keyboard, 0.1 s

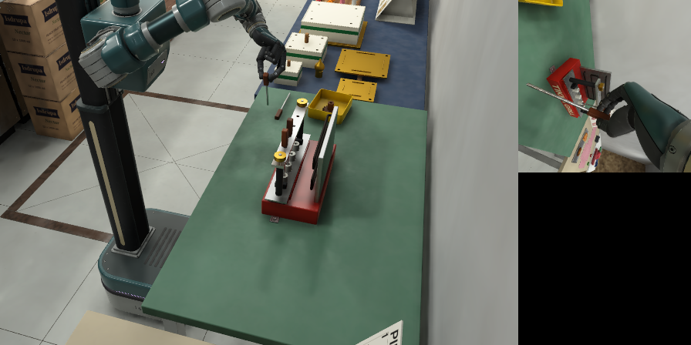R 28 688 1246, -23 57 -79, 96 -1 -28, 11, tips 15 32 124, 25 57 126, 6 59 125, -10 42 56, -22 41 51. Base. Camera 918, 0 65 76, 100 -1 0

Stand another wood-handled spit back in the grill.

> d7 r21 s17 k3 j1 x11
